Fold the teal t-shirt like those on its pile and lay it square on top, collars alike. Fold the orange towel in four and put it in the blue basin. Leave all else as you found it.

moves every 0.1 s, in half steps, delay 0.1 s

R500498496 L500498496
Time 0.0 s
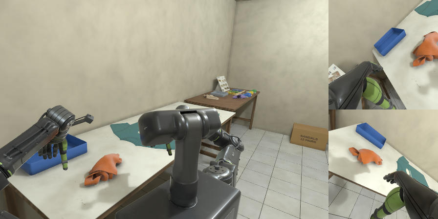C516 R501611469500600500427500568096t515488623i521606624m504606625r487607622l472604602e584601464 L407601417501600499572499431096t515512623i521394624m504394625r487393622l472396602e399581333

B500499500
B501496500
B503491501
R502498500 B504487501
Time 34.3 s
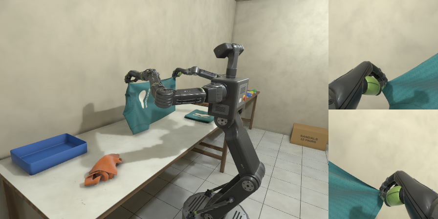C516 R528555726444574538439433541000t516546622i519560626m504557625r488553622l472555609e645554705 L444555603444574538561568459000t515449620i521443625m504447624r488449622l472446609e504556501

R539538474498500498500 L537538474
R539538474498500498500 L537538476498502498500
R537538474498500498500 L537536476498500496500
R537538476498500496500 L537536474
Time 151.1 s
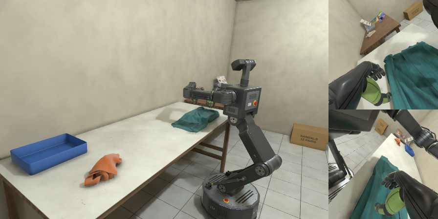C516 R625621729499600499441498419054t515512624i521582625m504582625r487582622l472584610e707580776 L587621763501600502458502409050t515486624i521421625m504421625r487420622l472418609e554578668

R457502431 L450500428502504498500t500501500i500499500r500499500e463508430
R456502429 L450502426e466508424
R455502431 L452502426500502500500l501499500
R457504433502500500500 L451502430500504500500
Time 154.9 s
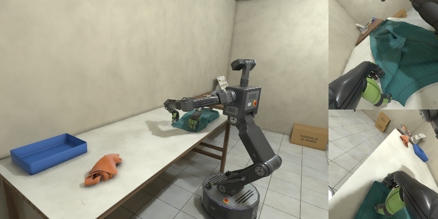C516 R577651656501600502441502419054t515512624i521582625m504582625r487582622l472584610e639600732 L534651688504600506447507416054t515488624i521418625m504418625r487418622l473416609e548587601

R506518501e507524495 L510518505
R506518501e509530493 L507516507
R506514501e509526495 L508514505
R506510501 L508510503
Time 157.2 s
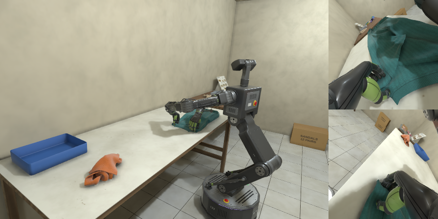C516 R578655656501600501441501420033t515527623i521573625m504577624r487576622l472578610e641607731 L536656690504600506446507416030t516470622i521427625m504424624r487425622l473422609e547590603

R504508500t500501501r500494500l500494500 Lt500502501i500504500m500504500r500507500l500507500
Rt500498501m500497501r500494500l500495500 Lt500505502
Rt500498501 Lt499504501i500502500r500503500l500503500
Rt500496501i500501500m500499500r500501500l501500500 Lt499505501i500500501m500500501r500499500l500499501
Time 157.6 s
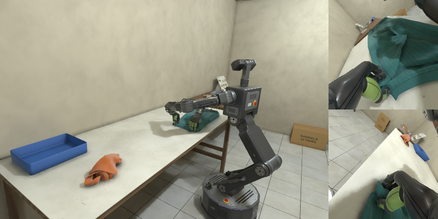C516 R578655656501600501441501420029t515528623i521571625m504574625r487569622l472572610e641607731 L536656690504600506446507416029t516472623i521429625m504427624r487431622l473429609e547590603

Rt500492501i500504500m500502500r500505500l500505500 Lt499508501i500497501m500497501r500495500l500495501
Rt500490501i500506500m500504500r500508500l500508500 Lt499510501i500495500m500496500r500492500l500492500
Rt500489502i500506501 Lt500510501i500495500m500496500r500493500l500493500
Rt501489501i500505501m500503501r500504500 Lt500509501i500495500m500497500
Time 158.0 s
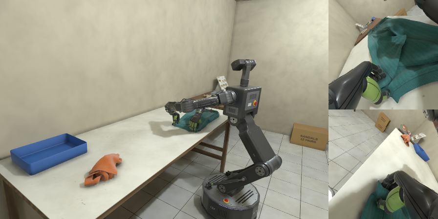C516 R578655655501600501441502419036t514524623i521574625m504575625r487575622l472577610e641607731 L536656690504600506447507416037t515478624i521426625m504425625r487425622l473423609e548590603

Rt501490501m500503501 Lt500508501m500498501
Rt501491501i500503501 Lt500508500i500497500
Rt501492501 Lt501507500
Rt501502500i500499500m500499500r500494500l500494500 Lt501498500i500501500m500501500r500505500l500506500
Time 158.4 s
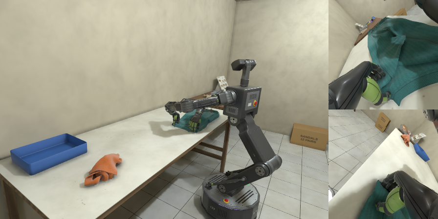C516 R578655655501600501441502419045t515516624i521576626m504577625r487577622l472579610e641607731 L536656690504600506446507416045t514483624i521422625m504422626r487423622l472420610e548590603

Rt501512499i500495499m500497500 Lt501488499i500506500m500503499
Rt502520496i500491498m500495499 Lt502479497i500510499m500505499
Rt502523495i500490498m500495499 Lt502474494i500513498m500507498
Rt502525493i500488498m500493499r500498500l500498500 Lt502476493i500514497m500508498r500503500l500502500
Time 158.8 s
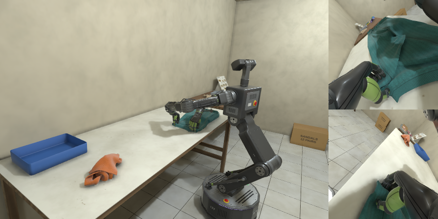C516 R578655656501600502441502419031t515526623i521571624m504574624r487572622l472573610e641607731 L536656690504600506446507416028t516470622i521427625m504426625r487428622l472426610e548590603

Rt501515496r500497500l500497500 Lt501489497i500510498m500506499r500505500l500504500
Rt500505500i500495500r500496500l500496500 Lt500500501i500505500r500506500l500505500
Rt500497502i500499500r500495500l500495500 Lt499506503i500501501m500502501r500505500l500506500
Rt500496502i500500501 Lt499507503l500503500
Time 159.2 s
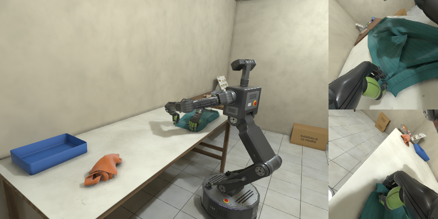C516 R578655655501600501441501419011t516540620i521564624m504568624r487568622l472570610e641607731 L536656690504600506446507416009t517458620i521435624m504432624r487433622l472430610e548590603

Rt500492503i500502501m500500501r500499500l501500500 Lt499510503i500499501m500500501r500499500l500500499
Rt500491503i500504501m500502501r500499500l501499500 Lt498514503i500498501m500501501l500498500
Rt500497502i500502501m500501501r500499500 Lt498514503i500497501
Rt501505499i500497500m500498500 Lt499503501i500499500m500499500r500504500l500504500
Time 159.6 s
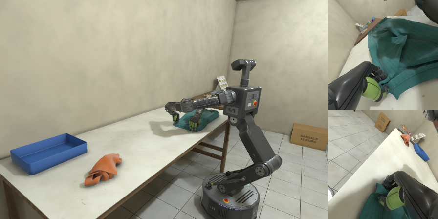C516 R578655655501600501441501420016t515536622i521565624m504569624r487565622l473568610e641607731 L536656690504600506447507416020t515469623i521435625m504433625r487433622l472431609e548590603

Rt502514495i500492498m500496499r500499500 Lt501491498i500503499m500501499
Rt502517494i500490497m500494499r500498500l500498500 Lt502482495i500508498m500503499
Rt502512496i500493498m500496499 Lt502479493i500510497m500504499
Rt503517493i500489497m500495499r500498500 Lt502477490i499513496m500506498
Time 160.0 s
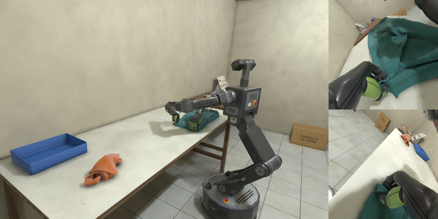C516 R578655656501600501441501419006t515542621i521562624m504565624r487564622l473566610e641607731 L536656690504600506446507416011t516461621i521437624m504434624r487437622l472435609e548590603

Rm500495499r500498500l500498500 Lt502481491i499512496m501506498r500501500l500501500
Rt503519491i499487496m500494499 Lt502483492i499512496m501507498r500502500
Rt503520490i499486495m500494498r500498500l500498500 Lt502483492i500513496l500502500
Rt503521489r500498500l500498500 Li500514496r500502500
Rr500498500 Lt502482491i500515495m500507498r500502500l500502500
Ri499485495m501494498 Lm500508498
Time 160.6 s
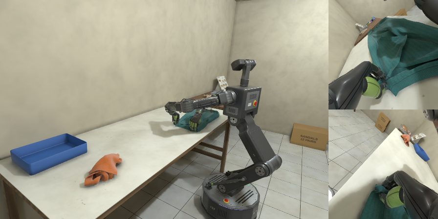C516 R578655656501600501441501420003t515544621i521561624m504562623r487561622l473562610e641607731 L536656690504600506447507416002t517455620i521439624m505437624r487439622l472437609e548590603

Lt502481491r500502500l501502500
Rr500499500l500499500 Li499515494
Rt504522489r500498500 Lt502480490i499516494m500508497r500502499l500502500
hold
Ri500485495
Rm500494498l500499500 Lr500501500
Li499517494
Ri500484494
R502504502m500493498 L502502496
R502502502500500500500 L500498496t502479489m500508497r500501500l500501500
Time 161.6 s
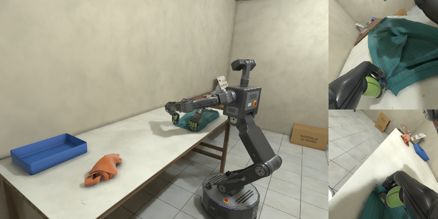C516 R578655656501600501441501419002t515544621i520561624m504562624r487559622l473560610e641607731 L536656690504600506447507416001t517454621i522440625m504438624r487442621l472441609e548590603

R502498500498500502500t503523489 L498494496
R502492500496500504500r500499499 L496488496498500502500
R500486498495500506500r500498499l500499500 L497482494i498517493m501508497r500501500
R499482494493500505500t503523488i499483494m500493497 L495478491496500504500
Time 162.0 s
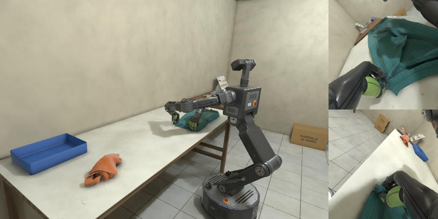C516 R577654656499600499441499419002t516544621i521561625m504561624r487559622l473560610e642607733 L535655689503600505446506416000t517454620i522440625m504439624r487443621l472442609e548589602

R497482494493500505500 L493480491t502479489i498518493
R497484494491500505500 L493484491498500502500l500501500
R497486494491498507500t503523488i499482493m500492497l500499500 L493486489498500502500
R495488491491498507500 L491486487498500502500r500501500
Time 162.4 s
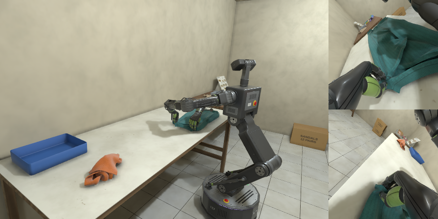C516 R576651654495600493441492420002t516545621i521561625m504561624r487558621l473559609e643608733 L533651687502600503446504416000t517454621i521439625m504440624r487444622l472442609e548588601

R495488489491498505500r500499500 L489486487498500502500m500508497
R493490489493498505500 L490488485t502478489
R493492489493498507500 L490492483498500502500
R495494489493498505500r500499500 L490494485i499519493l501501500
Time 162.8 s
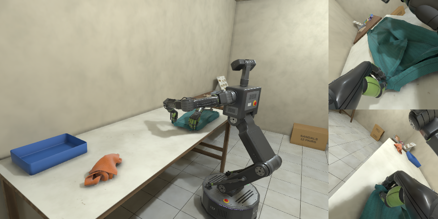C516 R574649652492599488443485419002t515544621i521561625m503561624r487557622l473558609e643609733 L531649685501600502446502416000t517454621i521439625m504440625r487445622l472442609e548587600

R497496494494498503500 L491494487498500502500t502478488
R497496494496498504500 L495496491r500501500
R498498496 L499496494m501508497l500501500
hold
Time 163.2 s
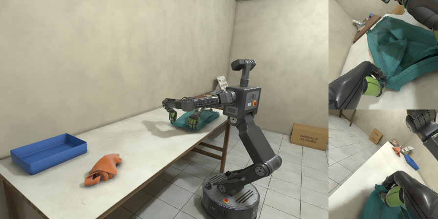C516 R573649650489598483444480419002t515545621i521561625m503561624r487557622l473558609e644611732 L528649682500600500446500416000t517454621i521439626m504441625r487445622l473443609e548586599

L502498498
Li498520492
Lm500508496
hold
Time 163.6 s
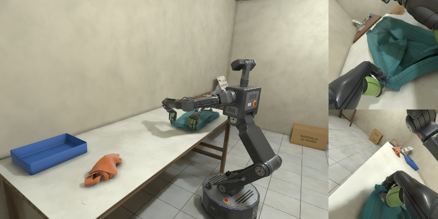C516 R572649650488598483445480419002t516545621i521561625m503561624r487557622l473558609e644611732 L528649681500600500446500416000t517454621i521439626m504441625r487446621l473444609e548586599

hold
R506490503 L504490504
R507482507 L507482507
R511472513 L511472513
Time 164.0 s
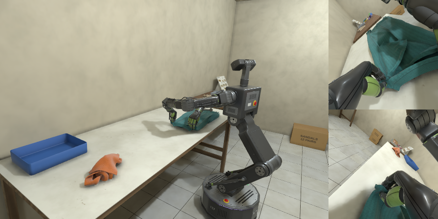C516 R573648651488598483445480419002t516545621i521561625m503561624r487557622l473558609e644611732 L528648682500600500446500416000t516454621i519439626m503441625r487446621l473444609e548586599

R512466515e498468522 L514464518
R516458520502502498500e495450530 L516458522
R517454524e499452530 L517454524
R519452524e501454530 L519452526
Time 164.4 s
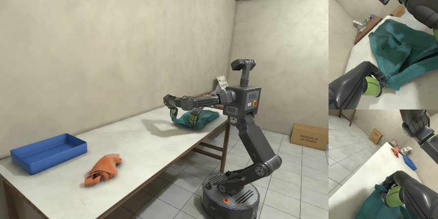C516 R575640655489598485444481420002t516545621i521561625m503561624r487557622l473558609e644604737 L531640686500600500446500416000t516454621i519439626m503441625r487446621l473444609e548585600

R519454526502500498500e503450530 L519454526
R521456526502502498500e505456527 L521456526
R519454526e507450527 L521454528
R521456528e511448529 L521456528
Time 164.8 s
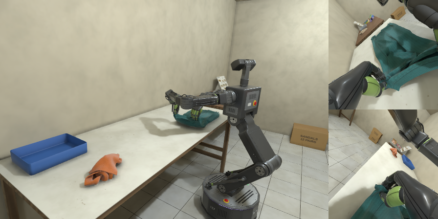C516 R579631660490598486443482420002t515545621i521561625m503561624r487557622l473558609e645594745 L535631692500600500446500416000t516454621i519439626m503441625r487446621l473444609e547583603

R521458528e515458528 L521458528500498500500e494486519
R521458528e517462526 L523458531
R523458531e519466526 L523456531500498500500
R525458531500502498500 L523458531
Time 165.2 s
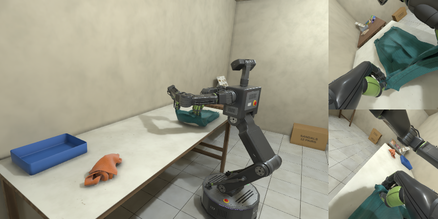C516 R583622667489598486443483420002t515545621i521561625m503561624r487557622l473558609e649584751 L539622698500600500447500415000t515454621i519439626m503441625r487446621l473444609e545580608

R525458531 L525458531
R525458533 L525460531500498500500
R525462533 L523462533
R525462533 L524462535
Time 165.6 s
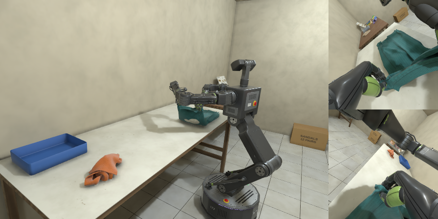C516 R588613674490599486442483420002t515545621i521561625m503561624r487557622l473558609e654579757 L544614705500600500448500415000t515454621i519439626m503441625r487446621l473444609e544579614

R525462533 L524462535502498500500e495484530
R524464535 L525464533e499482530
R526466535500502502500 L527464533e498480532
R526468535 L526468535500498500500e498488536
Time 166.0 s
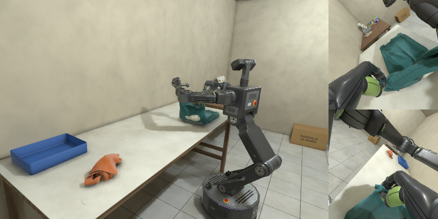C516 R593606682490599486442483420002t515545621i521561625m503561624r487557622l473558609e660576762 L548606713500600500449500414000t515454621i519439626m503441625r487446621l473444609e543575621

R526468535498500502500 L526466535e500486540
R526468537 L526468537500498500500
R530472538496500502500 L528470537
R530468538 L528468537
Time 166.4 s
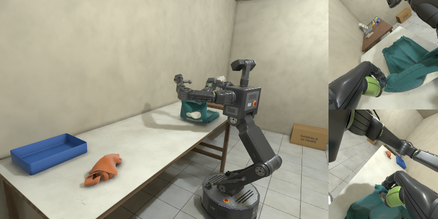C516 R598599690488598485442481421002t515545621i521561625m503561624r487557622l473558609e668575767 L554599721501600500450500413000t515454621i519439626m503441625r487446621l473444609e543572629

R530472538496500502500 L528472537500498502500
R528474537 L528472537
R528476539498500502500e542496517 L528474537502498500500
R526476537498500502500 L526476537
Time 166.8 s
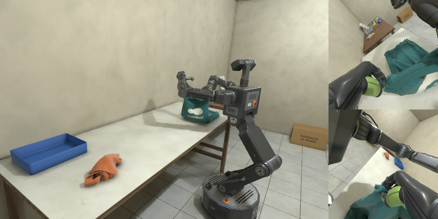C516 R604594698487598483442478422002t515545621i521561625m503561624r487557622l473558609e677576771 L559594729500600500451500413000t515454621i519439626m503441625r487446621l473444609e544569638

R525478531498500502500 L523480531500498500500
R520486522 L520486522
R514490516 L514490516
R507494507 L507492507
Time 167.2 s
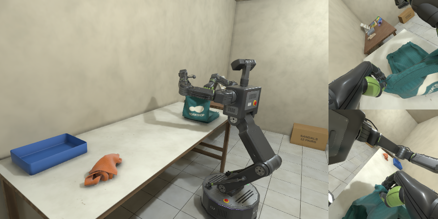C516 R608590705486597481442476422001t515545621i521561625m503561624r487557622l473558609e684575773 L563590736500600500452500412000t515454621i519439626m503441625r487446621l473444609e545566644

hold
hold
hold
hold
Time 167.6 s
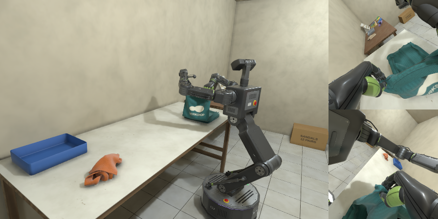C516 R608590705486597481442477422001t515545621i521561625m503561624r487557622l473558609e685575774 L564590736500600500452500412000t515454621i519439626m503441625r487446621l473444609e546566646

hold
hold
hold
hold
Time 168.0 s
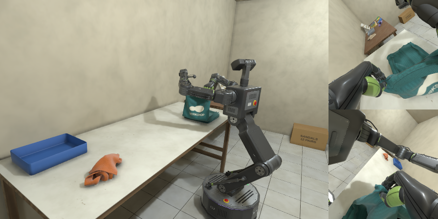C516 R608590706486597481442477422002t515545621i521561625m503561624r487557622l473558609e685575774 L564590736500600500452500412000t515454621i519439626m503441625r487446621l473444609e546566646

hold
hold
hold
hold
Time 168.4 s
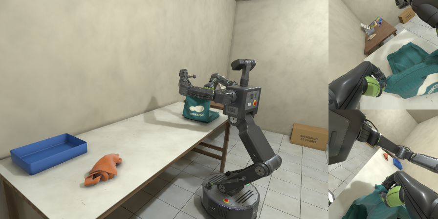C516 R608590705486597481442477422002t515545621i521561625m503561624r487557622l473558609e685575774 L564590736500600500452500412000t515454621i519439626m503441625r487446621l473444609e546566646

hold
hold
hold
hold
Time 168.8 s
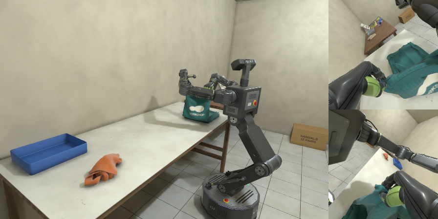C516 R608590705486597481442477422002t515545621i521561625m503561624r487557622l473558609e685575774 L564590736500600500452500412000t515454621i519439626m503441625r487446621l473444609e546566646

hold
hold
hold
hold
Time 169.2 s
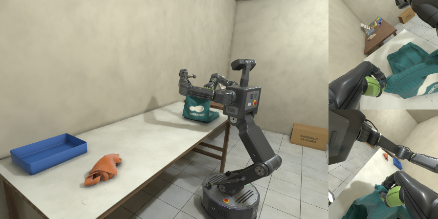C516 R608590705486597481442477422002t515545621i521561625m503561624r487557622l473558609e685575774 L564590736500600500452500412000t515454621i519439626m503441625r487446621l473444609e546566646

hold
hold
hold
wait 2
R507500507498500502500 L507500507
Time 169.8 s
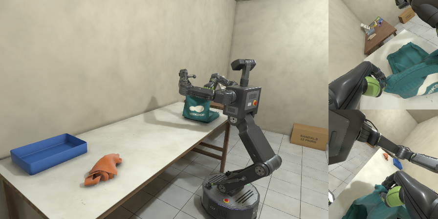C516 R608590705486597481442477422002t515545621i521561625m503561624r487557622l473558609e685575774 L564590736500600500452500412000t515454621i519439626m503441625r487446621l473444609e546566646

R513502513 L511502513
R518504522498500502500 L516504522
R521506528 L521506528
R525510533498498502500 L527510533
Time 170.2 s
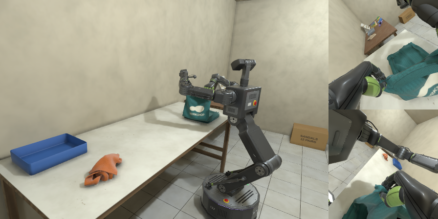C516 R610591708485597480442475422001t515545621i521561625m503561624r487557622l473558609e689577775 L565591739500600500452500412000t515454621i519439626m503441625r487446621l473444609e546566648

R528514537498500504500 L526512537
R528514539496500504500 L526514539
R528516539 L526516537
R526518537498500502500m501492497 L526516535e514502534
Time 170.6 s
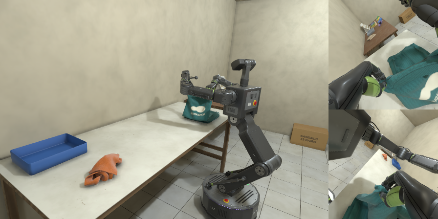C516 R615594716483596478443472423001t515545621i521561625m503561624r487557622l473558609e698582776 L571594747500600500452500412000t515454621i519439626m503441625r487446621l473444609e549567656

R526518535498500502500 L526516535e516496536
R524518535498500502500t504524488i499481493 L524518535
R524520535498500502500 L522518535
R523522533498500502500r500499500e539514496 L523522533500498502500
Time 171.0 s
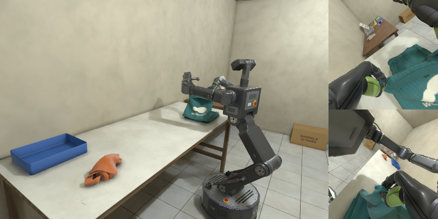C516 R621598725482595476443470423001t516545621i521562625m504561625r487557622l473558609e707587776 L576598756500600500452500412000t515454621i519439626m503441625r487446621l473444609e552567663

R523524531498500502500l500499500e537510496 L523524531
R523528531498500502500r500498500 L523526531498500502500
R523530531 L521528530
R521530530498500502500 L521528530
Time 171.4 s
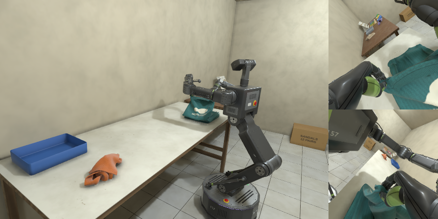C516 R626604732480594474444467424001t515545622i520562626m504561625r487557622l472557609e716590775 L581604763499600499452498412000t515454621i519439626m503441625r487446621l473444609e556569670

R521530528 L519532528498500502500
R521532528498500502500 L519532528
R521532528498500502500 L519532528
R519532528498500502500 L519532528500500502500
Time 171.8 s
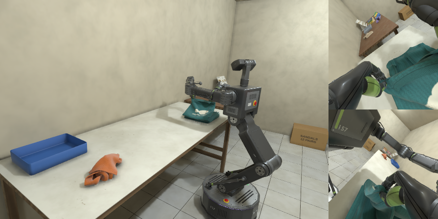C516 R631612740479593472444464425001t515545622i520562626m504561625r487556622l472557609e725595772 L586612771498600497452496412000t515454621i519439626m503441625r487446621l473444609e563573679

R519532526498500502500 L519532526498500502500
R519534526498500502500 L519532526
R519534526 L517532526
R519532526498500500500 L517532526500500502500
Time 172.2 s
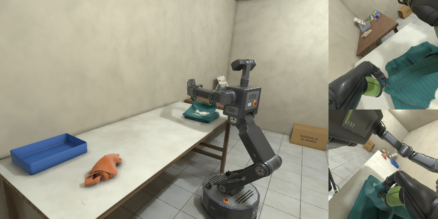C516 R634619746477593470445462426001t515545622i520562626m504561625r487556622l472557609e728597771 L590619777497600495452495412000t515454621i519439626m503441625r487446621l473444609e567575684

R519532526498500502500 L517532526
R519534526e515504494 L517532526498500500500
R519534524e511502495 L517534524
R517534524498500502500e509506495 L517534524500500502500
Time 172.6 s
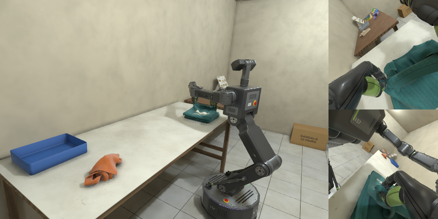C516 R639626752476592468445460426001t515545622i520562626m504561625r487556622l472557609e732598769 L594626783497600494452493412000t515454621i519439625m503441625r487446621l473444609e575579691

R518536522 L517534524
R516532520i500480492 L516532520500500502500
R514526518500500500500m501491496 L512526517
R511520513 L509518513t504477487
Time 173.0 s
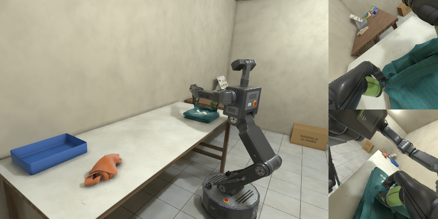C516 R642634757475591467446459427001t516545622i521562626m504561625r487556622l472557609e734600768 L597634789496600493452492413000t515454621i519439625m503441625r487446621l473444609e585582697

R507512509500500500500t503524487 L507512507500498500500
R502506502
L500500496500500500500
R500498496 L498498496
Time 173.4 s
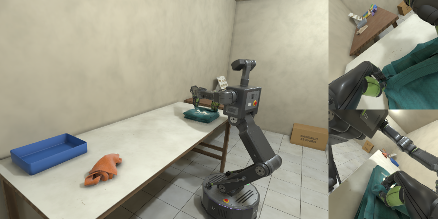C516 R644638760475591466446458427001t517545622i522562626m505561625r487556622l472557609e734601767 L599638791496600493453492412000t515454621i519439625m503441625r487446621l473444609e591583700

hold
hold
hold
hold
R498498496 L501496494
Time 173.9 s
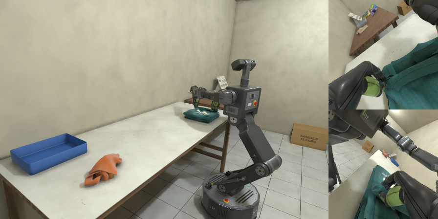C516 R644638760475591466446458427001t517545622i522562626m505561625r487556622l472557609e734601767 L599638791496600492453491412000t515454621i519439625m503441625r487446621l473444609e592583700

R496498496 L499496492
hold
hold
L501498494
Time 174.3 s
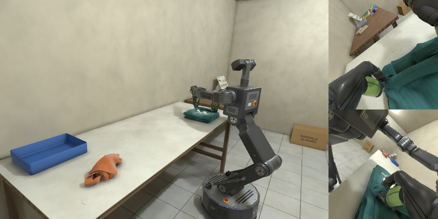C516 R644638760475591466446458427001t517545622i522562626m505561625r487556622l472557609e734601767 L599638791496600493453492412000t515454621i519439625m503441625r487446621l473444609e591583699

hold
hold
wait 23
R500498496502500498500t502520490i498483494m500492497 Lt502483492i501517494m501506497
R500498496504500496500t501517492i498484495m500493498 L500498496502500498500t502486494i501515495m501505498
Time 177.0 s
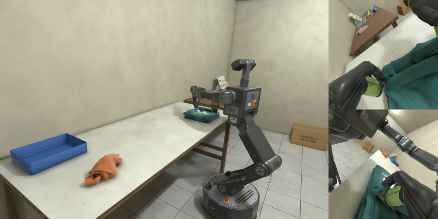C516 R644638760475591467446458427001t517545622i522562626m505561625r487556622l472557609e734601767 L599638791496600493453492412000t515454621i519439626m503441625r487446621l473444609e590583699

R500496498506500497500t501511495i498487496m500494498r501500499l500501500 Lt501492497i501512497m501504499r500499500l500499500
R500496498506500497500t499498500i499495498m500498499r501504499l500505500 L498498496504500498500t500505501i501504499m500499500r500495500l500494500
R500498498506500497500t499489502i499500499m500501500r500506500l500506500 Lt499513502i501499499m500497500r500492500l500493500
R500498498507500495500t499485502i500503499m499504500r500508500l501507500 L498498496502500498500t498515502i500497499m500496500r500492500l500493500
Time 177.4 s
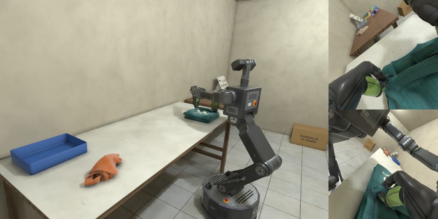C516 R644638760478593471445463425004t516542623i521561625m504561625r488558621l472560609e734600768 L599638791497600495453494412001t516457622i521441626m504440625r487443621l472441609e588584698

R500496498507500495500t500486501i500505500l500506500 L502498496502500498500t498515502i500493500m500495500r500494500l500494500
R500496496506500497500t500490500i500506500m499506500r500505500l500506500 L500498496504500498500t499511501i500494500m500495500r500494500l500494500
R498498496506500497500t500496500m500504500r500504500 Lt500505500m500496500l500495500
R498498498507500495500t500497500i500504500m500505500r500505500l500505500 L501498494502500498500t500503500i500495500m500495500r500495500l500494500
